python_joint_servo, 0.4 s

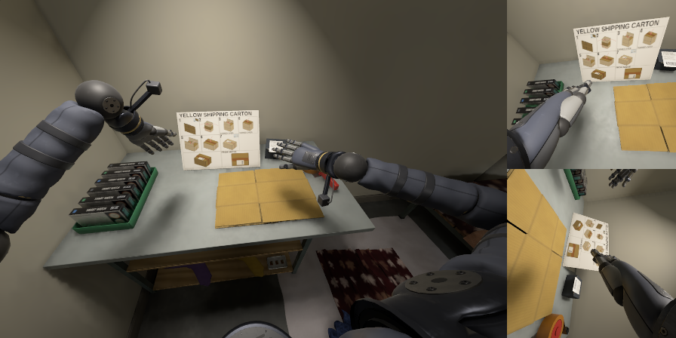R joints 21 81 -28 129 30 -44 5, 531 -349 1001, 61 -41 -68, 67 72 16, 28, tips 56 104 75, 26 140 101, 5 153 102, -18 145 97, -39 120 89. L joints 80 26 -57 83 69 -91 67, 617 73 1075, -24 -40 -88, -94 -13 31, 28, tips 55 -104 74, 26 -140 101, 5 -153 102, -18 -145 97, -39 -121 88. Torso joints 678. Base. Head -19 41. Camera 130 -28 1397, 71 -24 -66, -33 -95 0
right.servo_j([0.371, 1.413, -0.485, 2.257, 0.521, -0.770, 0.088])
right.gripper.move(0.028)
right.move_thumb(0.056, 0.104, 0.075)
right.move_index(0.026, 0.140, 0.101)
right.move_middle(0.005, 0.153, 0.102)
right.move_ring(-0.018, 0.145, 0.097)
right.move_little(-0.039, 0.120, 0.089)
left.servo_j([1.405, 0.459, -0.997, 1.446, 1.201, -1.597, 1.168])
left.gripper.move(0.028)
left.move_thumb(0.055, -0.104, 0.074)
left.move_index(0.026, -0.140, 0.101)
left.move_middle(0.005, -0.153, 0.102)
left.move_ring(-0.018, -0.145, 0.097)
left.move_little(-0.039, -0.121, 0.088)
torso.move(0.678)
base.move(0.000, 0.000, 0.000)
head.move(-0.332, 0.722)

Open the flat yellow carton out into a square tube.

right.servo_j([0.253, 1.507, -0.544, 2.183, 0.220, -0.381, -0.118])
right.gripper.move(0.029)
right.move_thumb(0.057, 0.104, 0.075)
right.move_index(0.027, 0.143, 0.098)
right.move_ring(-0.018, 0.144, 0.098)
right.move_little(-0.040, 0.122, 0.085)
left.servo_j([1.310, 0.452, -0.924, 1.358, 1.291, -1.530, 1.219])
left.move_index(0.027, -0.143, 0.098)
left.move_middle(0.005, -0.153, 0.101)
left.move_little(-0.040, -0.122, 0.085)
